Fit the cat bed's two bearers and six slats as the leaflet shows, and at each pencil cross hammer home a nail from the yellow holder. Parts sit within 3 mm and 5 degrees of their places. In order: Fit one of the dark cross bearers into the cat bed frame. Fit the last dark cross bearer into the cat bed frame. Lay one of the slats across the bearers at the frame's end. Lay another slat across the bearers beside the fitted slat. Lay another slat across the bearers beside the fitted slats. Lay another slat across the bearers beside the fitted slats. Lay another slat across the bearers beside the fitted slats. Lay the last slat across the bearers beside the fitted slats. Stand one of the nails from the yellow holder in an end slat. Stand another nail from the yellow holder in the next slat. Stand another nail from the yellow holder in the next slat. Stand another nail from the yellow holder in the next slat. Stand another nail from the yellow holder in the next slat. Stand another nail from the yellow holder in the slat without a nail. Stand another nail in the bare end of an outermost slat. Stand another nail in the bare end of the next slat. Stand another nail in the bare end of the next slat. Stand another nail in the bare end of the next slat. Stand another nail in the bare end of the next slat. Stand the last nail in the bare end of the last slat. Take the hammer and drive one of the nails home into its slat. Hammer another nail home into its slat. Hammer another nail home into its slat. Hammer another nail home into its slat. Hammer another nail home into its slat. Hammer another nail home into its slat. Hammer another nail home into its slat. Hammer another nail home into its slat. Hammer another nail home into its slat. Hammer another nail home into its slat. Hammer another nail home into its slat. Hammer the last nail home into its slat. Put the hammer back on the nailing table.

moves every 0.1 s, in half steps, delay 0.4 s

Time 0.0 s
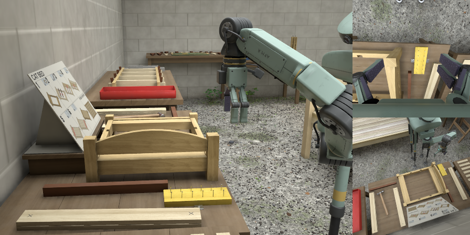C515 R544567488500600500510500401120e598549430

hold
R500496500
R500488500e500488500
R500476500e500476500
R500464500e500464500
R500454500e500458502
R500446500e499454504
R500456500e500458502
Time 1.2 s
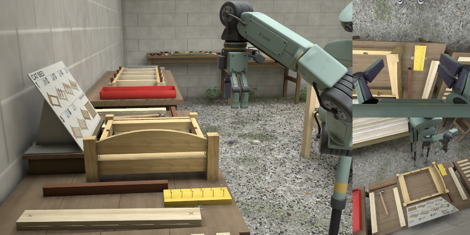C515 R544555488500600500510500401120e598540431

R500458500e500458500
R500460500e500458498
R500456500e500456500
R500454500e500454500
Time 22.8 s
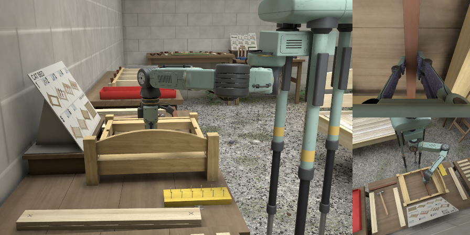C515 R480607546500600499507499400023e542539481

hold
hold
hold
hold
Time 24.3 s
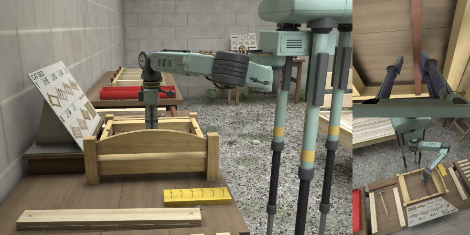C515 R481592553499600499498499400040e539531484

R517502612502536500500e433500574
R516500614502536500500e434502583
R518500614502534498500e437502591
R518500614500534498500e443500592
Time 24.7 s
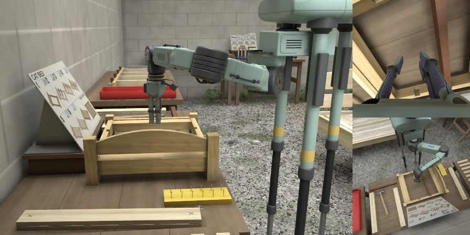C515 R484590575500600499472499404040e525529495

R516502614502536500500e450500597
R516500614502536500500e456504600
R518500614502536500500e461506603
R519500612502534500500e469504604
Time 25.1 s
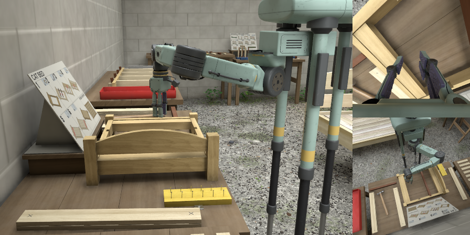C515 R488590599500600499449499414040e511529512

R518502614502534502500
R518500614502536502500
R517500612500536500500e489510608
R518500614500536500500e497510611
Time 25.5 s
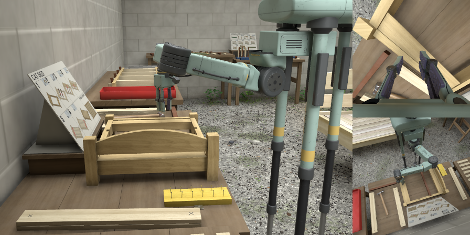C515 R491590622501600499429500430040e501530533

R516502616502534500500e504508612
R518502616502534500500e513508611
R516502614502534500500e519510608
R516516604502536500500e522518601
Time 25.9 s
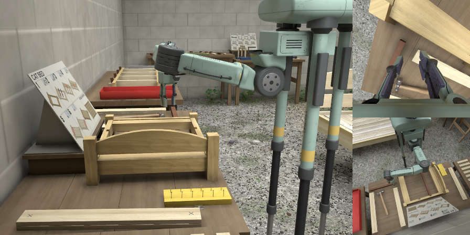C515 R494590646500600499413500450040e497531556

R512530591502534502500
R508538562502524502500
R505534535502516500500
R498520512
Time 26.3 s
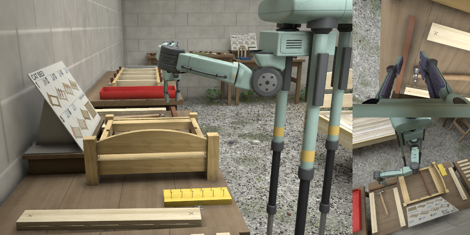C515 R498590670501600499404500473040e499533580

R497508504
hold
hold
hold
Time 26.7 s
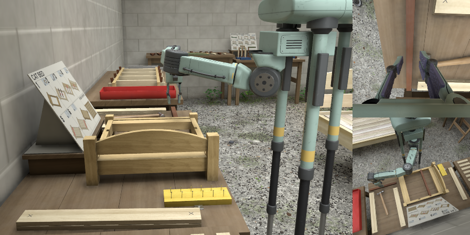C515 R500597684500600499400500491040e503538594

hold
R502512502
R503526507
R506546511
R506556513e502524511
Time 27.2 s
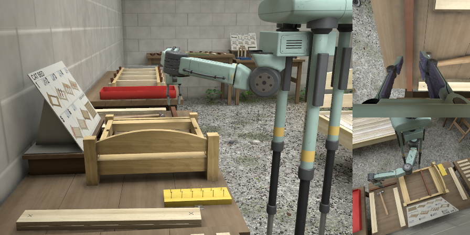C515 R500598684500600499400500492040e503539594

R506554511e503520509
R505546507
R504540503
R500536502
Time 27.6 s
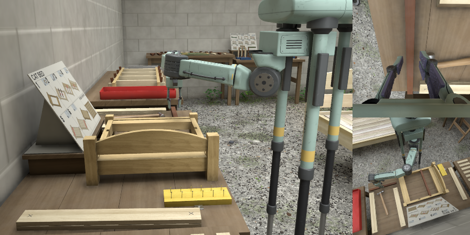C515 R501604686501600499400501492040e503542595

R500532502
R500528500
R500518498
hold
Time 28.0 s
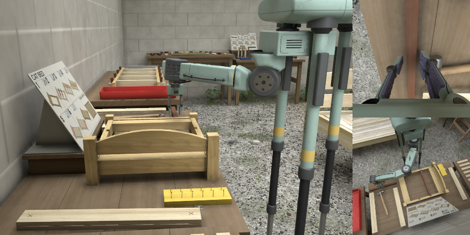C515 R501614687500600499400500492040e503546597

hold
R498500500500502500472
hold
R500500500
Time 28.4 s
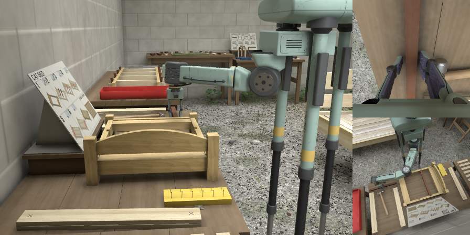C515 R502619687500600499400500492040e503549597

hold
hold
hold
hold
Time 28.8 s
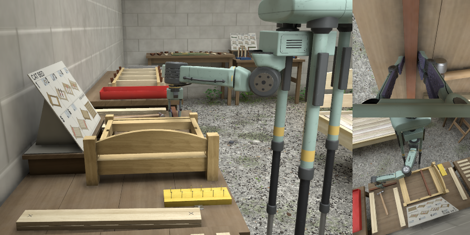C515 R501619687500600499400500493030e503550597

hold
hold
hold
R500484500
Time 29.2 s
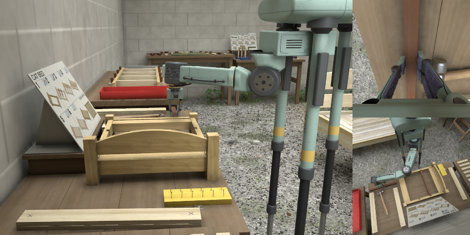C515 R501619687500600499400500493024e503550597

R500464500e500476498
R500444500
R500432498
R501416494
R498406486500498500500e500450488
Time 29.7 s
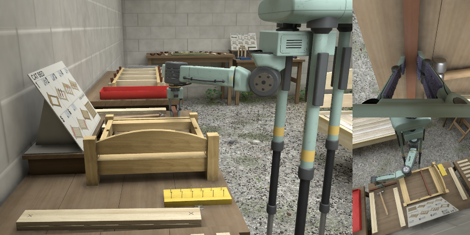C515 R501617687500600499400500493023e503549597

R495410469500492500500e495448471
R489428452500486500500e489456456
R486456445500476500500
R485476443500466500500
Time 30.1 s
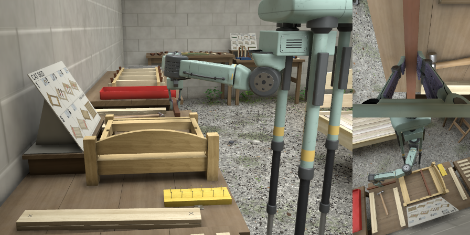C515 R501602686500600500400500493023e503542596

R484486437498460500500
R482492432498460500500
R481496430498462500500e489486431
R479496426500460498500e491482428
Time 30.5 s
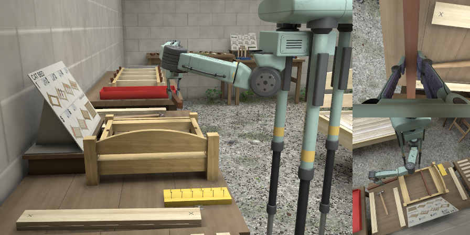C515 R499589676500600500402500480023e501534588

R481494426500460498500
R481494426500460500500
R479496426498460500500
R481496428498462500500
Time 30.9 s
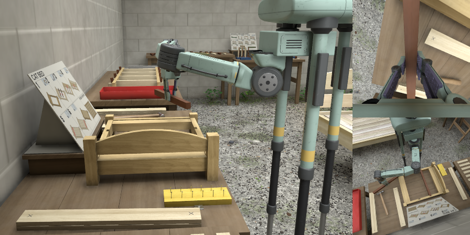C515 R496588662499600500412499453023e498531574

R481496428498462500500e507486432
R481496426500462500500e511482431
R479496426500462500500
R479496426500460500500
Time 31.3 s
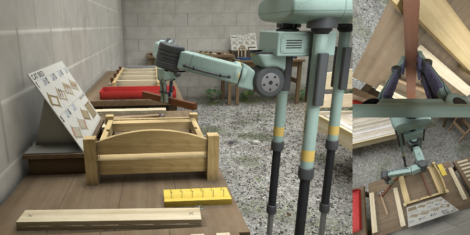C515 R492587647500600500429500429023e497529559

R479494426498460498500
R481494428498462498500e520488438
R481496428498462500500e524484437
R481496428500460500500
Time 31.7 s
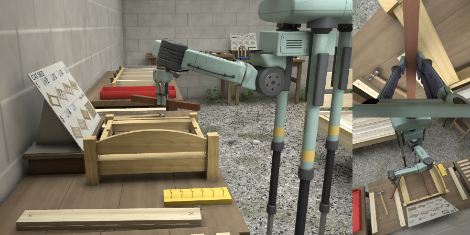C515 R488586632499600500452500412023e499526544

R483496426500460500500
R484496424500462500500
R487500417498468500500e537490435
R490502411498476500500
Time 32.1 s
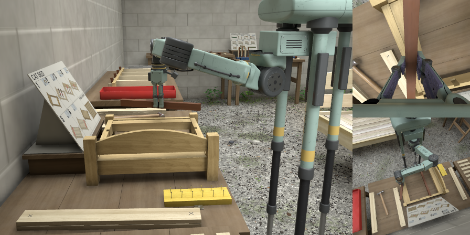C515 R484585616500600500478500402023e504524530

R495506402
R501508403500496500500
R504508424e544506442
R504504448
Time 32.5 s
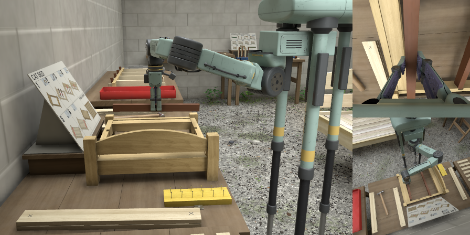C515 R481585600500600500503500400023e510523517

R502502476
hold
R500500500
hold
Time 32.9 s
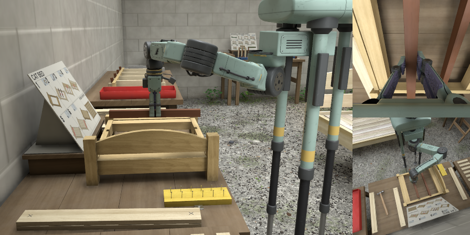C515 R481587582500600500507500400023e520525502

R500500500498500500500
R496510501492500499500
R489522502485500496500
R485532504477500494500
R485534504474500496500
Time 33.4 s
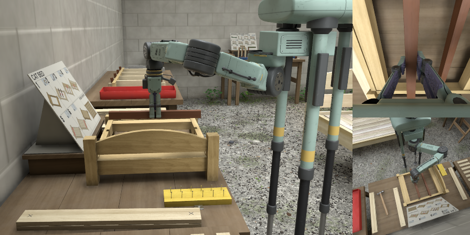C515 R482587581500600499507499400023e522525500

R489530502484500497500
R496524501
R498518500
R498514500e498502502
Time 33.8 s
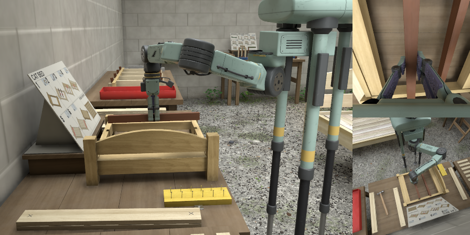C515 R480591581503599489507489401023e517524506

R496510501500500502500e497500504
R494506501e500496502
R496504501499500504500
R500504502499500506500
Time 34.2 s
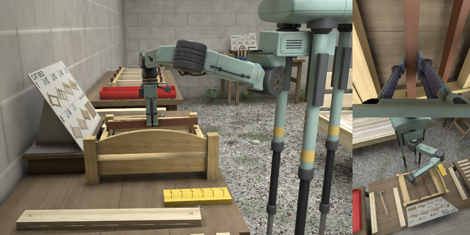C515 R478596581504598483507482402023e513526510

R499504506
R499500508
R499498508
hold
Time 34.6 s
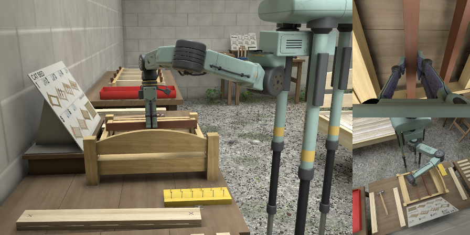C515 R478598581503598482507482402023e513525511

hold
R500502500508500501500
R500504498514500502500
R501508496518500501500
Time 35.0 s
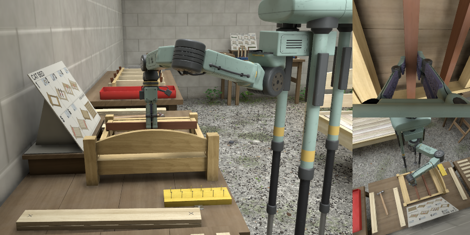C515 R478599582501598481507481402023e513525512

R501510496520500499500
R501514496518500499500
R501514496514500500500
R500518498508500501500
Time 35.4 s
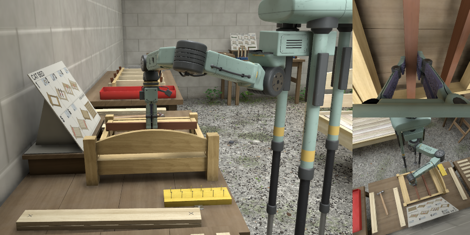C515 R478599582500599486507486401023e514527509

R500522498
R502524498
R500520498
R500512500
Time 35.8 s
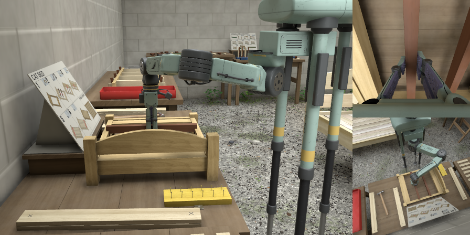C515 R478602581501600498507498400023e518532502

hold
hold
hold
R500500498500500502516
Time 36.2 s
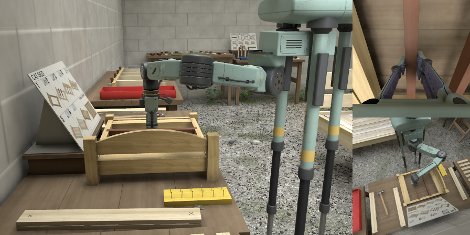C515 R478607581500600500507500400023e518535501

hold
hold
R500500500500500500500
hold
hold
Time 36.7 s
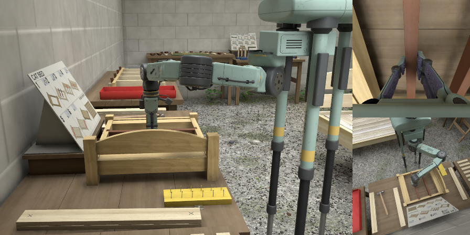C515 R478607581500600500507500400024e518535501

hold
hold
R500488500e502486502
R500476500
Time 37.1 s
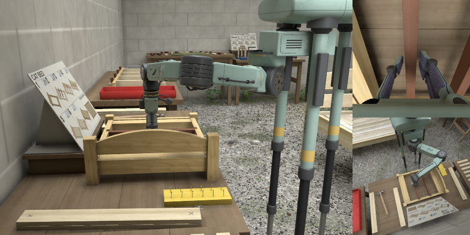C515 R478607581500600500507500400040e518535501

R500460500
R500450500
R500444502
R500446500
R500452500e508470503
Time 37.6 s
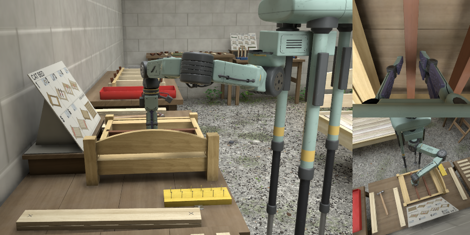C515 R478604581500600500507500400040e518533501

R500466500e506478503
R500484502
hold
R500500500
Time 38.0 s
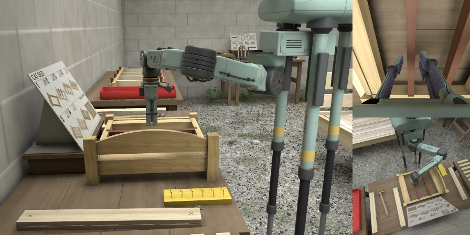C515 R478593581500600500507500400040e519529501

hold
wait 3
B500496500
B500492500
B500486500
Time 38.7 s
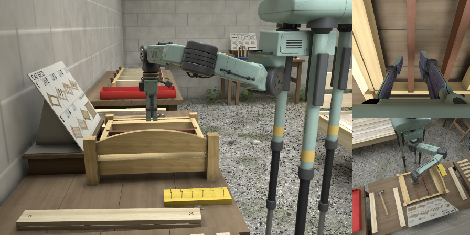C515 R478590581500600500507500400040e520526501

B500482500
B500478500
B500474501
B500470501
B500467500
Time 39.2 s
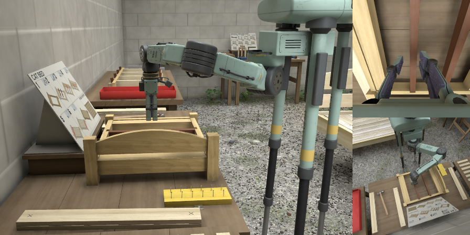C515 R478590584500600500507500400040e520526504

B500464500
B500461500
B500459501
B500457501
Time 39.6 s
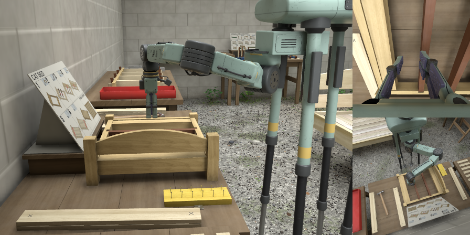C515 R477590594500600500507500400040e519526514

B501454501
B501453500
B500454500
B500454500
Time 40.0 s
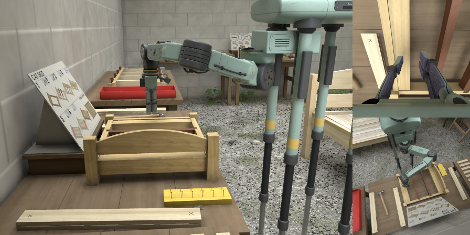C515 R476590609500600500507500400040e518526530

B500454501
B500455501
B500457501
B500458500
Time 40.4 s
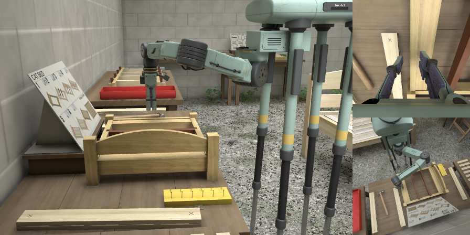C515 R474590628500600500508500400040e517526548

B500461500
B500463500
B500466500
B500470500
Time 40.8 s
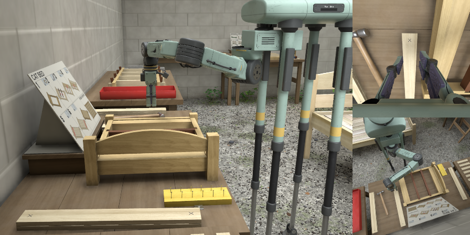C515 R473590646500600500508500400040e516526567

B501473501
B501477501
B500481500
B500486500
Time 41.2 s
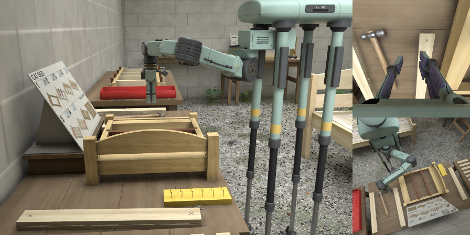C515 R472590662500600499508499400040e514526582

B500491500
B500495500
hold
hold
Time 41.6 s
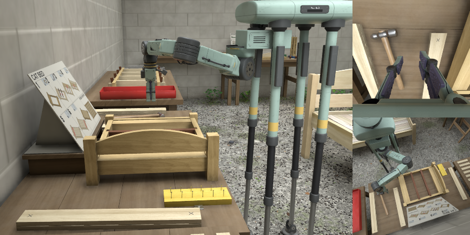C515 R471590672500600499508499400040e514526592

hold
hold
hold
R492500513500500500527
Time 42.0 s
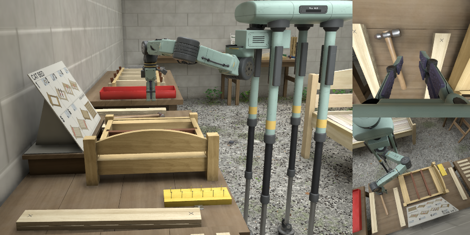C515 R471590674500600500508500400040e513526595

R479500527
R462500549
R449500567
R439500579e447502581
R434500587e447502591
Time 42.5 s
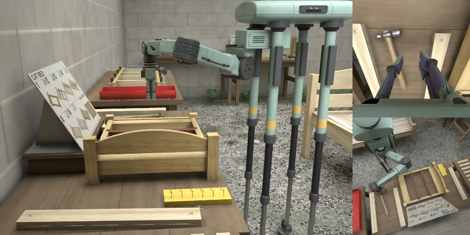C515 R470590675500600500508500400041e513526595

R431500590e450506597
R435502589e456514598
R435508589e464516598
R433512589e467520606
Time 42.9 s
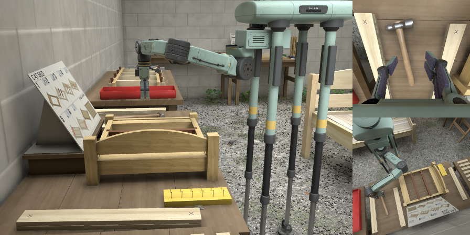C515 R461590687501600499508499400067e503527608

R436520581e474526601
R442526574e481528596
R459526554e489522571
R472522536e495516546
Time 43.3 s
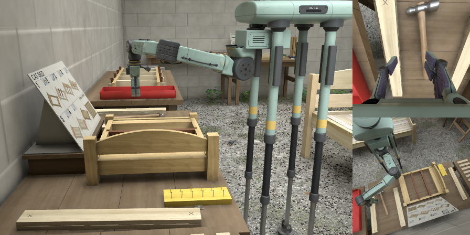C515 R447590705501600499508499400067e493530629

R485512516e499506518
R493504505502498502500
hold
hold
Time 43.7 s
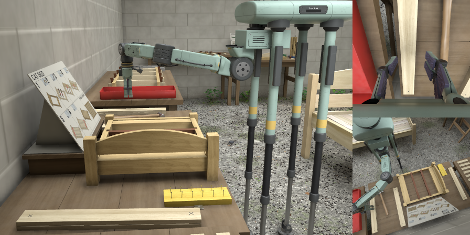C515 R435595720501600499508499400067e489535649

R498512500
R494524497500502500500
R490542496
R488550496
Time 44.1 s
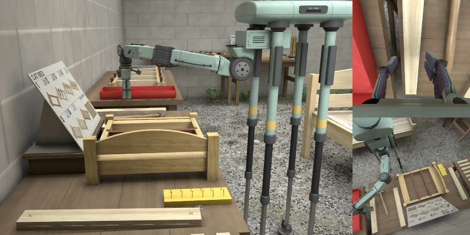C515 R433596722500600500509500400067e489536651

R490552496
R494542497
R498536500
R500536500e498512502
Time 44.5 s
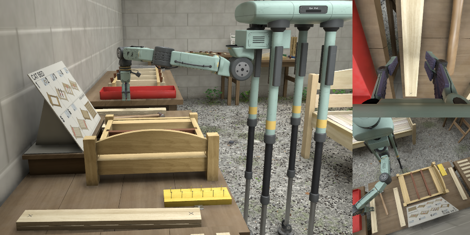C515 R432601722500600500508500400067e488538651

R500534500
R500526500
R500514500
hold
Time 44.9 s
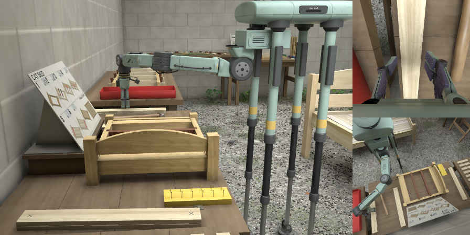C515 R431610721500600500508500400067e488544651

hold
R500500500500500500478
hold
hold
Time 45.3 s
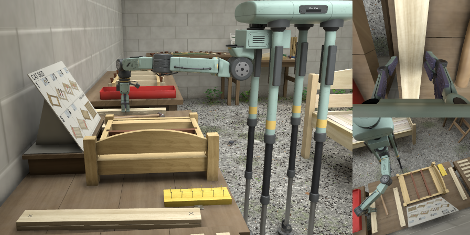C515 R431616721500600500508500400067e488546652

hold
hold
hold
hold
